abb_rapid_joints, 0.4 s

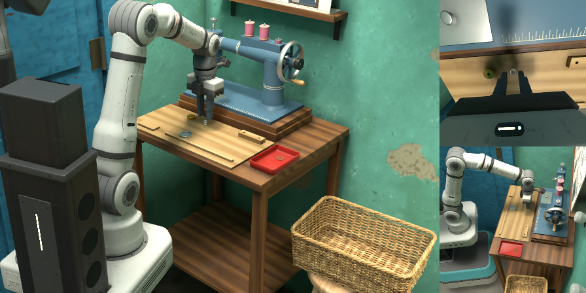R joints 5 14 105 0 61 12, 536 -40 45, 1 0 -100, -30 -95 0, 24. Torso joints 224. Base. Camera -974 -716 793, 82 34 -46, 39 -92 1
MoveAbsJ [4.9,14.0,104.8,0.1,60.8,12.4], vmax, fine, tool0;
g_MoveTo 23.7;
Set_torso [224.5];
Set_base [0.0,0.0,0.0];

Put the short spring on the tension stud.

MoveAbsJ [4.9,14.4,105.3,0.1,59.8,12.4], vmax, fine, tool0;
Set_base [0.1,0.0,0.0];
